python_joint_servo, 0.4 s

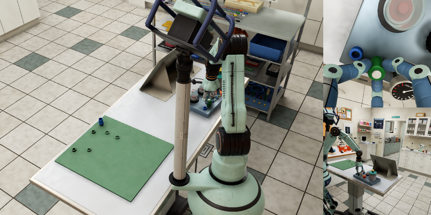R joints -7 19 111 -2 43 45, 437 55 71, 0 -1 -100, 81 -59 1, 20, tips 0 -18 146, 15 8 146, -16 9 145. Torso joints 282. Base. Camera -1002 236 1225, 76 4 -64, 5 -100 0
arm.servo_j([-0.127, 0.338, 1.930, -0.033, 0.743, 0.785])
arm.gripper.move(0.020)
arm.move_thumb(0.000, -0.018, 0.146)
arm.move_index(0.015, 0.008, 0.146)
arm.move_middle(-0.016, 0.009, 0.145)
torso.move(0.282)
base.move(0.000, 0.000, 0.000)

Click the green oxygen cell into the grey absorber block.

arm.servo_j([-0.125, 0.333, 1.929, -0.030, 0.750, 0.781])
arm.gripper.move(0.005)
arm.move_thumb(0.000, -0.002, 0.138)
arm.move_index(-0.003, -0.004, 0.135)
arm.move_middle(0.003, -0.002, 0.134)
